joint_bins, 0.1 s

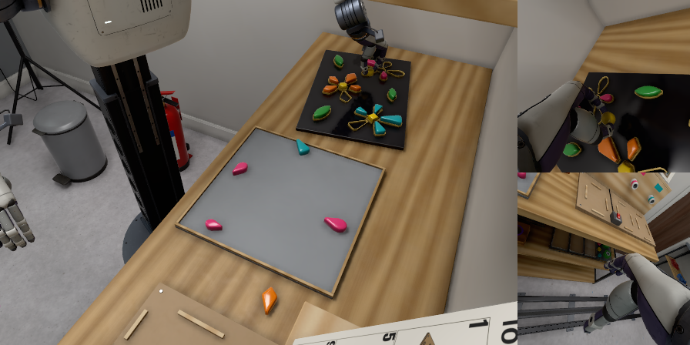R joints 81 124 -147 141 -15 -27 75, 190 -370 85, 0 0 -100, 100 0 0, 96, tips 15 -12 123, 21 106 124, 4 106 125, -13 107 122, -28 104 102. L joints 63 106 -114 108 29 -51 124, 231 657 69, 0 0 -100, -14 -99 0, 10, tips 15 -29 124, 16 -64 125, 7 -45 63, -10 -42 56, -22 -42 51. Torso joints 784. Base. Camera 876 -247 724, -56 40 -73, 60 80 -2

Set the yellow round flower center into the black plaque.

128 128 128 128 128 128 128 255 128 128 128 128 128 128 128 128 128 128 128 128 128 128 128 127 126 128 114 137 135 125 0 128 128 128 128 128 128 128 128 128 128 128 128 128 128 128 128 128 128 128
